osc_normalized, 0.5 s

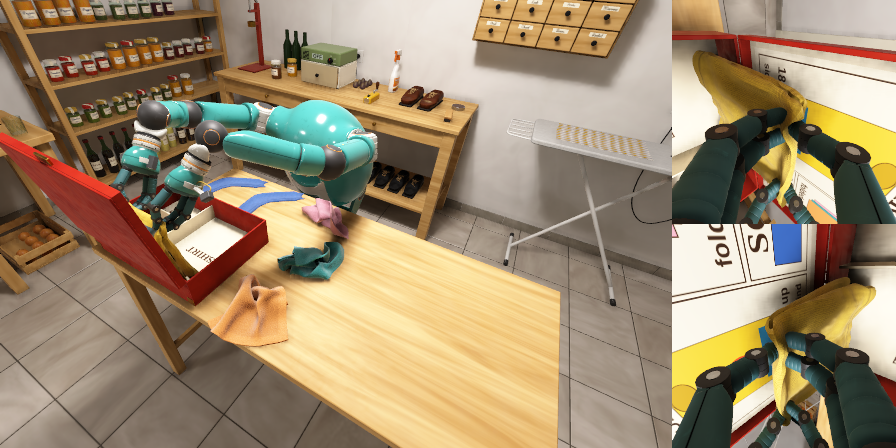R 774 -63 233, 65 18 -74, -75 1 -66, 2, tips 0 -12 145, 12 8 145, -12 6 147. L 775 57 232, 65 -18 -74, 75 0 66, 0, tips 0 11 145, 12 -5 145, -12 -4 147. Base. Camera 1066 675 714, -68 -37 -63, -51 86 5

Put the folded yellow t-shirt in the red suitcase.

[-0.112, -0.005, -0.098, -0.004, 0.020, 0.000, 1.00, 0.000, 0.000, 0.000, 0.000, 0.000, 0.000, 0.000, 0.000, 0.000, -0.115, -0.006, -0.099, 0.001, 0.026, 0.009, 1.00, 0.000, 0.000, 0.000, 0.000, 0.000, 0.000, 0.000, 0.000, 0.000, 0.000, 0.000, 0.000]
